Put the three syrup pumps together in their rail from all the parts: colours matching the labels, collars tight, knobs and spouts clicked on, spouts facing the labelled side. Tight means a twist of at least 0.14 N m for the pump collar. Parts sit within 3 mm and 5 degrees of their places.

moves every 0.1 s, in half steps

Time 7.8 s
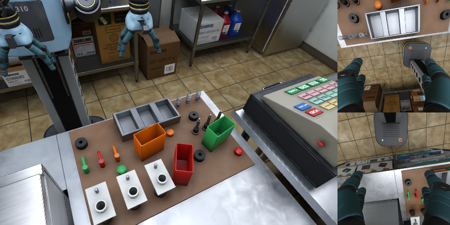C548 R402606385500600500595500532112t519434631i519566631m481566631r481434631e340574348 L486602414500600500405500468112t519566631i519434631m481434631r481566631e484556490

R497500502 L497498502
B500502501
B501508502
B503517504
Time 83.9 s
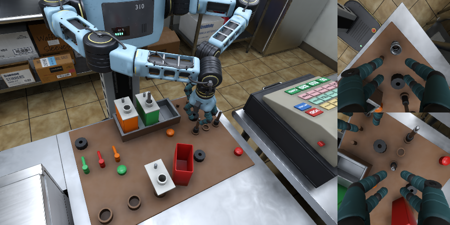C548 R543640373508599513584500446024t519480631i519520631m481520631r481480631e462583379 L547655415500600500595500469040t519528631i519472631m481472631r481528631e589581476

R496530503
R498550504
R498558504
R498560504
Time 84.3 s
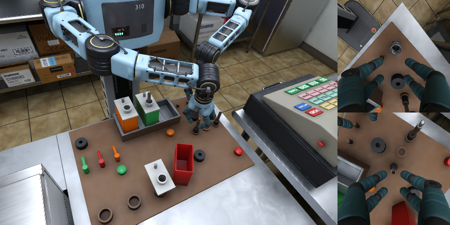C548 R543647374508599513584500446024t519480631i519520631m481520631r481480631e463587379 L547655415500600500595500469040t519528631i519472631m481472631r481528631e589581476

R496556503t500505500i500495500m500495500r500505500
R496544503i500490500m500490500r500510500
R497532501t500505499i500493500
Rt500505500i500496500m500496500r500504500
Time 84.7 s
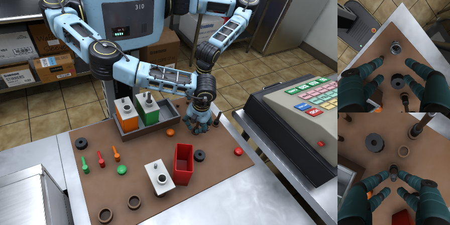C548 R543656374508599513584500446012t519485631i519513631m481513631r481487631e464591380 L547655415500600500595500469040t519528631i519472631m481472631r481528631e589581476

Rt500503499i500497499m500497499r500503499
R496500503t500512495i500483492m500484492r500516492
Rt500520489i500470482m500471482r500529482
Rt500523487i500465477m500470479r500530479
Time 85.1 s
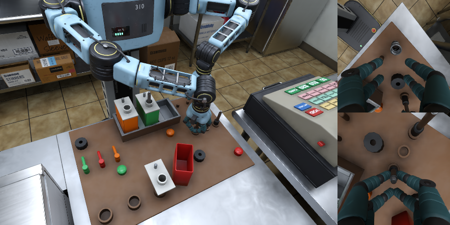C548 R543657374508599513584500446007t519488630i519511630m481506628r481494628e464592380 L547655415500600500595500469040t519528631i519472631m481472631r481528631e589581476

Ri500467478m500473481r500527481
R497496501i500466477r500527481
R497492501m500473481
R497476501
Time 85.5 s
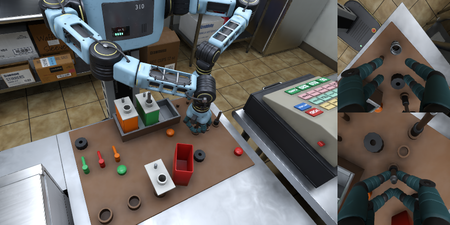C548 R543656374508599513584500446005t519489629i519511630m481505628r481495628e464592380 L547655415500600500595500469040t519528631i519472631m481472631r481528631e589581476

R493454501e497472492
R484426496500498500500
R471408491500494500500
R445404480500490500500
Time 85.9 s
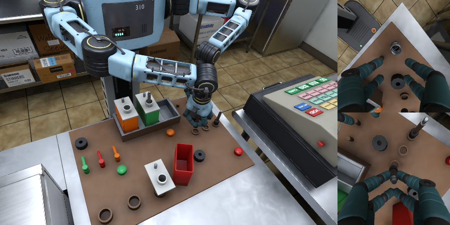C548 R541644373508599512585500447005t519489629i519511630m481505628r481495628e461586377 L547655415500600500595500469040t519528631i519472631m481472631r481528631e589581476

R422412473500488500500
R400426466500488500500e411460442
R389440462502488501500
R382448468502488501500
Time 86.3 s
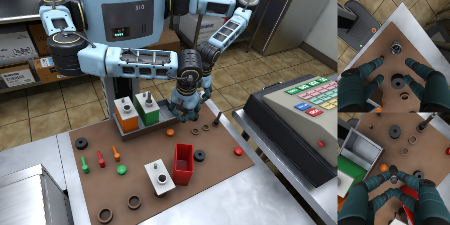C548 R525632367508599512588499453005t519489629i519510630m481505628r481495628e446579367 L547655415500600500595500469040t519528631i519472631m481472631r481528631e589582476

R380452476501486503500
R377452490501486503500
R376454501501486503500
R377454515502486501500e389482488
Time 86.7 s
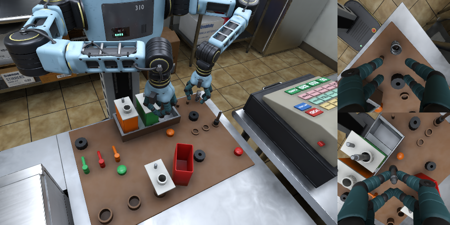C548 R507624365507599513592498460005t519489629i519510630m481505628r481495628e426576361 L547655415500600500595500469040t519528631i519472631m481472631r481528631e589582476

R379456525501486503500
R382458531503488504500
R391462531503488504500
R411476528
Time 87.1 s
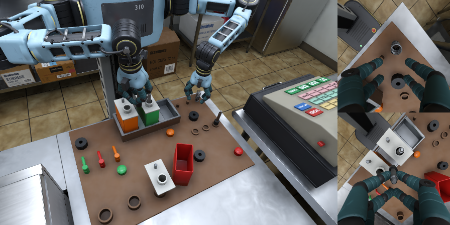C548 R485617370506599513595498467005t519489629i519510630m481505628r481495628e408574361 L547655415500600500595500469040t519528631i519472631m481472631r481528631e589581476

R435488520501494503500
R462496512
hold
hold
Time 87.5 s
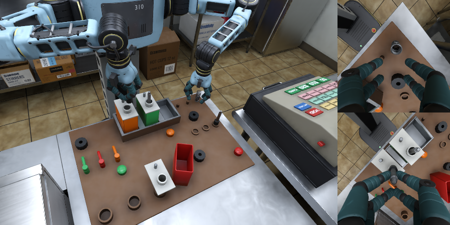C548 R479616372505599513595499469005t519489629i519511630m481505628r481495628e400574363 L547655415500600500595500469040t519528631i519472631m481472631r481528631e589581476

R496500503502500501500
hold
hold
R493506496 L496496482
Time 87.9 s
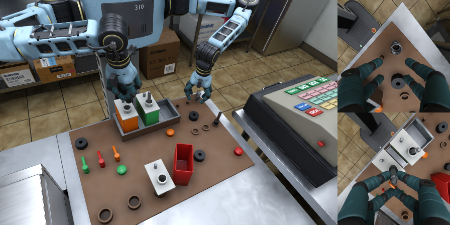C548 R478616372505599514595500469005t519489629i519511630m481505628r481495628e400574363 L547655414500600500595500469040t519528631i519472631m481472631r481528631e589581476

R487512491499500497500 L493494461
R486516488497500496500 L490494432
R486514488497500496500 L488494415e479490415
R490510493 L487500421
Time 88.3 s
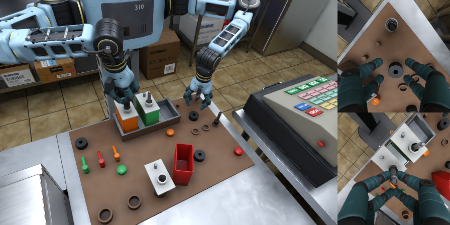C548 R477618370506599513595498469005t519489629i519511630m481505628r481495628e397575363 L546655405500600501595500469040t519528631i519472631m481472631r481528631e587581466

R494508499 L491504439
L495504466
R500504504
R501504503
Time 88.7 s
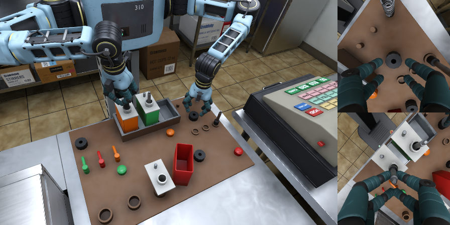C548 R476620370507599513595498469005t519489629i519511630m481505628r481495628e396576363 L545655397500600501595500469040t519528631i519472631m481472631r481528631e584580459

R499506502
R499506502
R499506502
R499508502
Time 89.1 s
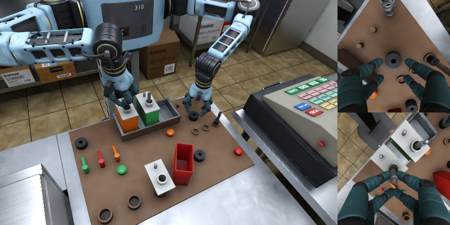C548 R476621370507599513595498469005t519489629i519511630m481505628r481495628e396576363 L545655397500600500595500469040t519528631i519472631m481472631r481528631e584580459

R499506502
R499504502
hold
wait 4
R501500503 L501500503
